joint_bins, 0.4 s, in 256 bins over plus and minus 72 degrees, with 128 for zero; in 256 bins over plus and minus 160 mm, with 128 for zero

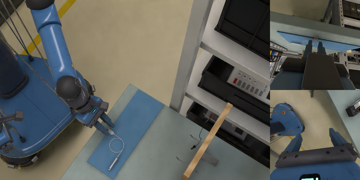R joints 2 -9 123 8 -105 109, 403 -196 131, 17 13 -98, 94 -31 12, 94. L joints -28 7 81 -26 -58 -135, 567 53 33, 61 10 -79, -16 99 -1, 22. Torso joints 801. Base. Camera 925 -197 1410, -26 28 -92, 73 68 0

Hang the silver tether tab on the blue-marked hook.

128 128 128 128 128 128 255 129 131 121 127 132 129 60 128 128 128 128
